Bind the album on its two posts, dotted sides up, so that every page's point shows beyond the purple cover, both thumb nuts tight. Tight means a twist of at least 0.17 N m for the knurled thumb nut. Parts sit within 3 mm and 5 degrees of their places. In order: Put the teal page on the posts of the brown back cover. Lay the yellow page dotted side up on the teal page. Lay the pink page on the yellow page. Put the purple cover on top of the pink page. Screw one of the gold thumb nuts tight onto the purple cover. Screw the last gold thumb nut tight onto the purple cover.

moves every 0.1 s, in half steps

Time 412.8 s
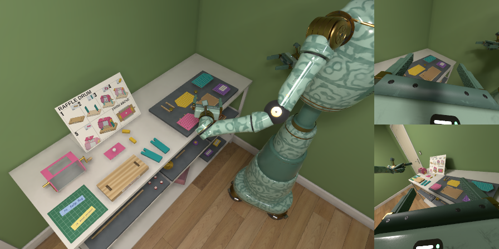C549 R630695542402510483484510598110e739675505 L533697461511508599599503489110e590657401

hold
B500502501
B502506504
L499500498 B503512509
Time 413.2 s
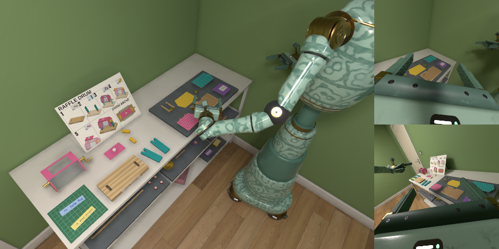C549 R629695541402510482483510598110e737675505 L532696459510508599599504490110e589657400

B505518514
B506524518
B507529521
B508534525
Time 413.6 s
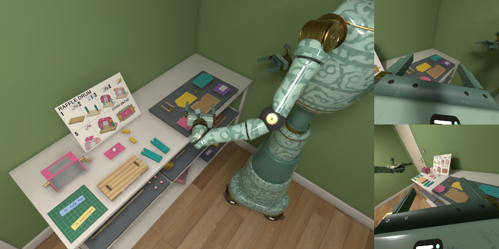C549 R613695534403510476477510597110e726675505 L521697446504508600600503496110e583657392

B509539528
B510542531
B511545533
B511548535
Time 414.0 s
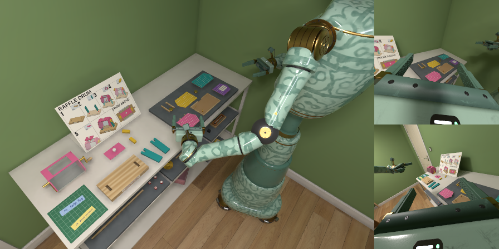C549 R589695520406510467468510594110e704675502 L506697424494508600600503506110e573657377

B512550537
B512550537
B512551537
B511551537
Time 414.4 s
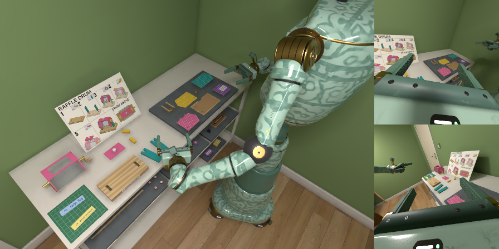C549 R562695501411510456457510590110e679675497 L490697396483508598598503517110e563657357

B511549536
B511547535
B511544533
B510541530
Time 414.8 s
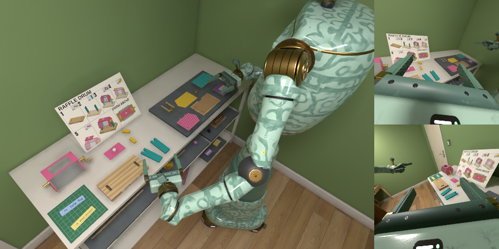C549 R539695481416510447448510585110e656675489 L480697369472508596596503527110e556657337

B509537527
B508533524
B507527520
B505522516
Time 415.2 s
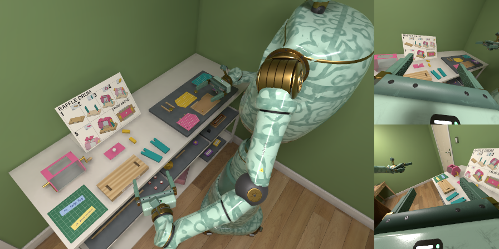C549 R527695467419510442443510581110e641675482 L474697352466508594594503533110e552657323

B504516512
B503510508
B501505503
hold
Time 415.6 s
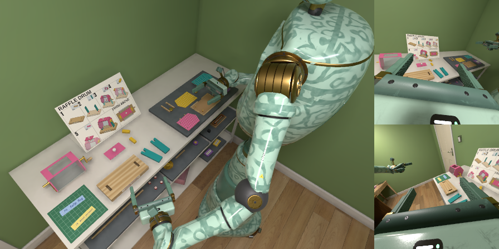C549 R522695462421510440441510580110e635675479 L473697345464508593593503536110e551657318

hold
hold
hold
hold
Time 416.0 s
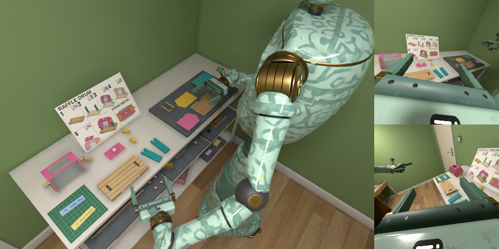C549 R523695462421510440441510580110e636675479 L473697345464508593593503536110e551657318

hold
R499496498501498502500
R493492497504492502500
R487488495508488502500
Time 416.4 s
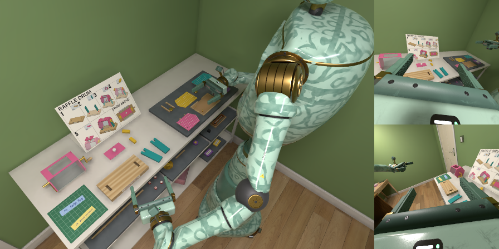C549 R522694462423511437437507578110e634675481 L473697345464508593593503536110e551657318

R483484493512482504500
R480482492517478503500e465496558
R481484496521474502500e458490570
R482486502526472502500e451484577
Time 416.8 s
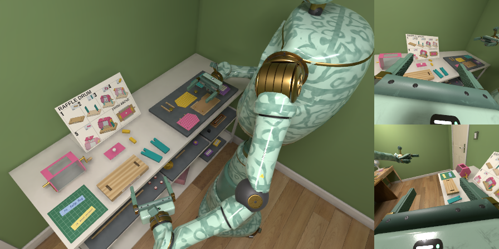C549 R517691460435519427425495566110e627674492 L473697345464508593593503536110e551657318

R484488511530472498500e449476584
R487494524535472495500e445464589
R488498540542472493500e443452593
R490502560545476491500e447440595
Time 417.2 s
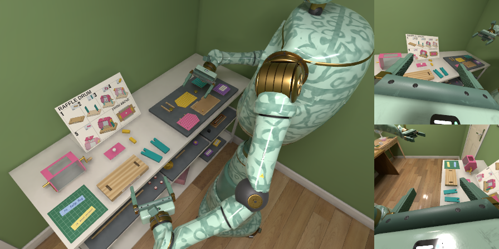C549 R514690467452543424413482545110e615666511 L473697345464508593593503536110e551657318

R493504585548482489500e452430596
R496500607551488486500e459418592
R498494628553494485500e467408586
R502486647554500483500e477400579
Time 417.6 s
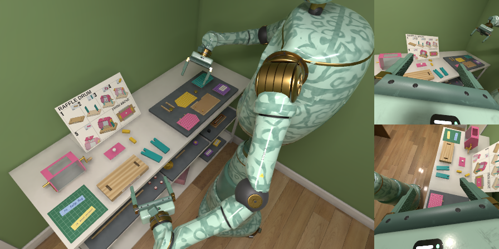C549 R513689492463574444408477531110e606649531 L473697345464508593593503536110e551657318

R508476662554508483500e488398571
R514462672552514484500e502396562
R524450675547520484500e514400551
R532440673544526487500e521406541
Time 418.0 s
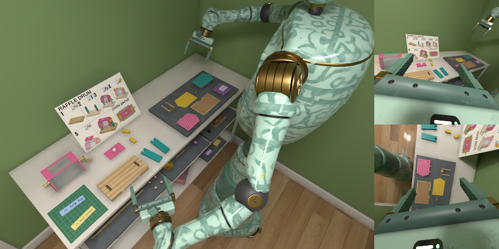C549 R516682525468592476408477533110e606626545 L473697345464508593593503536110e551657318

R539434662539528490500e530414533
R547430650535528491500e534422525
R553432633529530492500e534434518
R553436616525528495500e540444512
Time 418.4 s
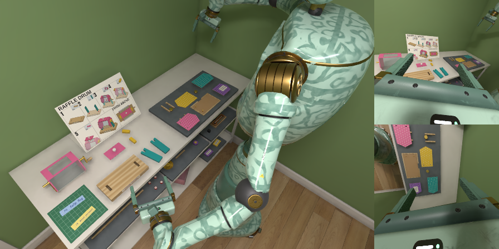C549 R528665562473596511417472548110e614609551 L473697345464508593593503536110e551657318

R551444596521526495500e532456507
R546454577515524497500e529466504
R539464560511518498500e526476502
R531472542509514499500e518480502
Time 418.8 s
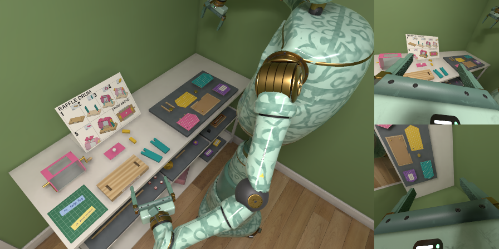C549 R538656578478594524425468558110e621601552 L473697345464508593593503536110e551657318

R520482525506508498500
R508490512
R502496503502502499500
hold
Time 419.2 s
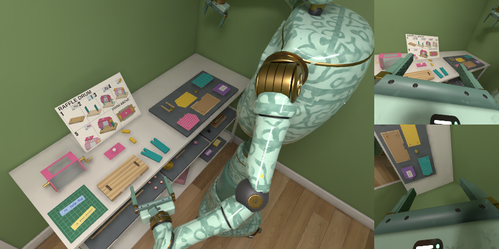C549 R540654581480594527427467559110e622599552 L473697345464508593593503536110e551657318

hold
hold
R500502500 L500500500
R500506500 L500506500
R499512498e503516501 L500512500e498508494
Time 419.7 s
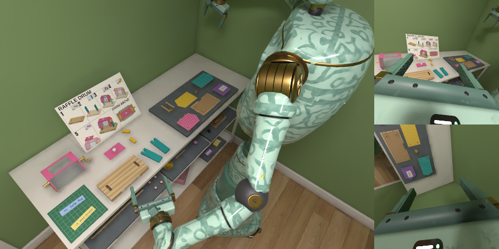C549 R540655581480594527427467559110e622600552 L473697345464508593593503536110e550657319

R499520498e503528501 L500518500e500514490
R502526499e503532501 L502526499e502522492
R501530502e503534501 L500530500e501528494
R500536500e503542501 L500536500e499534496
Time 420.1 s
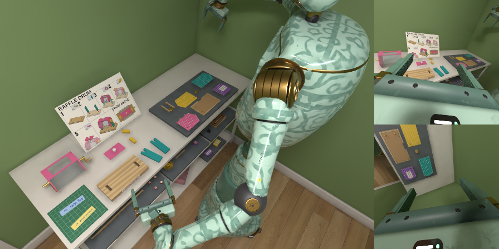C549 R540661581480594527427467559110e622607552 L473703345464508593593503536110e551662317

R500542500e503544501 L500542500e498536497
R500548500e503546501 L500548500e494538499
R500550500e500546500 L500550500e491538501
R500544500e500544500 L500544500e494536499
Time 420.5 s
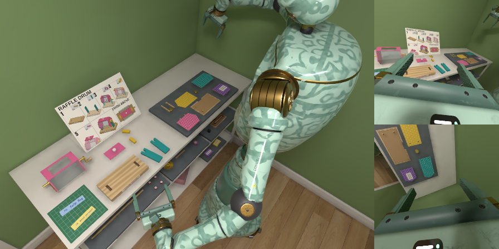C549 R540671581480594527427467559110e622617552 L473714345464508593593503536110e549670317

R500538500e503540501 L500538500e501536497
R502538499e503540501 L502538499e502538496
R500542500e503544501 L502542499e499540498
R500538500e501544502 L500540500e499538498
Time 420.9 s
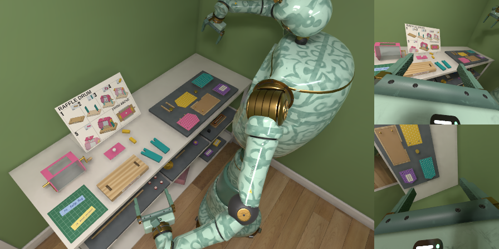C549 R540680581480594527427467559110e622626553 L473723345464508593593503536110e549679316

R500538500e501542502 L498538501e499538498
R500542500e501542502 L500542500e499538498
R502542499e501542502 L502540499e501540497
R502540499e501542502 L502540499e501540497
